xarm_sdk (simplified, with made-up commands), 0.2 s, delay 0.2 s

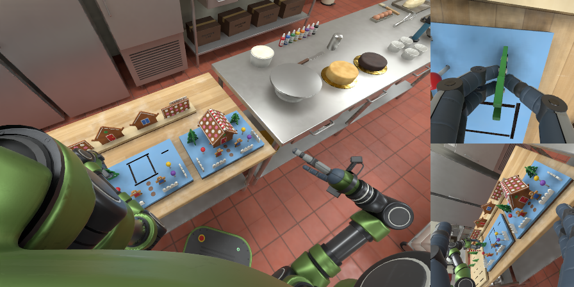R 416 -191 1197, 57 74 -36, 22 -56 -80, 126, tips 0 -75 146, 12 74 147, -12 74 147. L 270 587 922, -5 -7 -100, 70 71 -8, 1, tips 0 9 145, 12 -9 146, -12 -9 146. Base. Camera 97 18 1723, 50 13 -86, 26 -97 0
right.set_servo_cartesian([416.4, -191.3, 1196.8, -114.4, -28.7, -25.2])
right.set_gripper_position(850)
right.move_thumb(0.0, -74.9, 145.6)
right.move_index(11.5, 73.6, 146.7)
right.move_middle(-11.5, 73.7, 146.7)
left.set_servo_cartesian([269.7, 587.2, 922.1, -175.3, 0.9, 135.7])
left.set_gripper_position(7)
left.move_thumb(0.0, 8.9, 144.8)
left.move_index(11.5, -9.4, 145.7)
left.move_middle(-11.5, -9.0, 146.4)
base.move(0.0, 0.0, 0.0)

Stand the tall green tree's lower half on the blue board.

right.set_servo_cartesian([416.5, -191.3, 1196.8, -114.5, -28.7, -25.2])
right.move_thumb(0.0, -74.8, 145.6)
left.set_servo_cartesian([269.8, 587.4, 917.0, -175.3, 0.9, 135.7])
left.set_gripper_position(0)
left.move_thumb(0.0, 10.0, 144.9)
left.move_index(11.5, -10.5, 145.8)
left.move_middle(-11.5, -10.0, 146.4)
base.move(-0.1, 0.1, 0.0)
